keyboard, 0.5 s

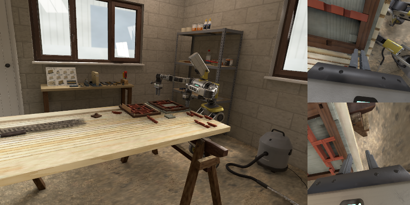R 73 469 2189, -1 100 0, -51 0 86, 40. L 375 517 1896, 0 100 0, 86 0 51, 7. Base. Camera 1312, 1 25 97, 100 -6 0

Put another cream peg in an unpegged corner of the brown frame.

L> f1 z22
